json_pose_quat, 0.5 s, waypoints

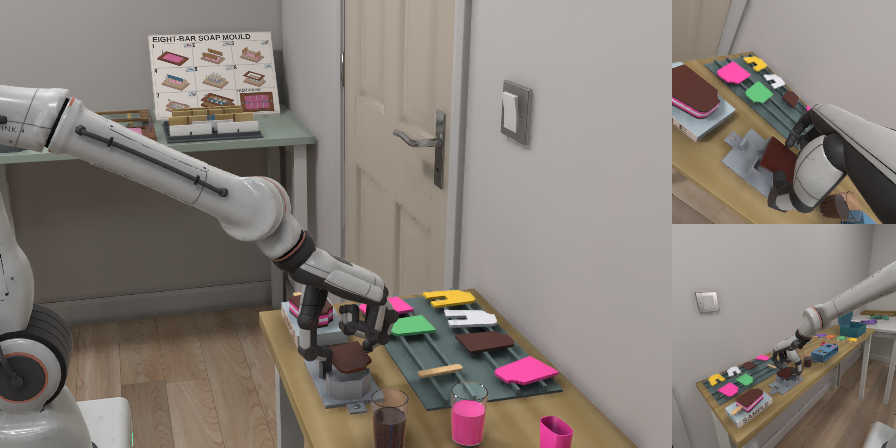R 521 13 919, 3 -7 -100, 99 13 2, 30, tips 22 31 157, 23 101 157, 9 63 89, -14 60 80, -31 59 73. Base. Camera 247 -1126 1538, 21 92 -33, 98 -22 0
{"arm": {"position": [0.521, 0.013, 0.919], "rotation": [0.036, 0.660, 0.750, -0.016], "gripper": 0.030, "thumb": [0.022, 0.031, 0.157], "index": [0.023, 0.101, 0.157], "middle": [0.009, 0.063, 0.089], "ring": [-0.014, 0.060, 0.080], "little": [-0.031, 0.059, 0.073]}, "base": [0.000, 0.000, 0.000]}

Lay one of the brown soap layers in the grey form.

{"arm": {"position": [0.511, 0.010, 0.915], "rotation": [0.037, 0.699, 0.714, -0.022], "gripper": 0.015, "thumb": [0.023, 0.038, 0.156], "index": [0.024, 0.095, 0.155], "middle": [0.009, 0.063, 0.090], "ring": [-0.015, 0.061, 0.081]}}
